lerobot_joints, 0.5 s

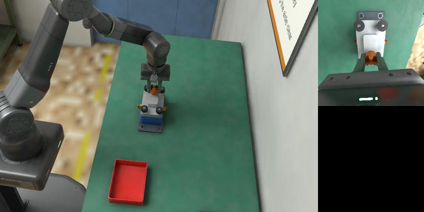R joints -42 43 80 0 57 124, 497 311 127, 0 0 -100, -99 -14 0, 29. Torso joints 513. Base. Camera 591 -696 1175, -4 66 -75, 99 14 6
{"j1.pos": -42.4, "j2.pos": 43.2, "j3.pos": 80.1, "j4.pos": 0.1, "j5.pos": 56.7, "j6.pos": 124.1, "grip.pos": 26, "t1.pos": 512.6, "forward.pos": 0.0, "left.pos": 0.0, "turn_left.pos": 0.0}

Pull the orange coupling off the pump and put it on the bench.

{"j1.pos": -42.4, "j2.pos": 41.7, "j3.pos": 79.7, "j4.pos": 0.0, "j5.pos": 58.6, "j6.pos": 124.1, "grip.pos": 0, "t1.pos": 512.9, "forward.pos": 0.0, "left.pos": 0.0, "turn_left.pos": 0.0}
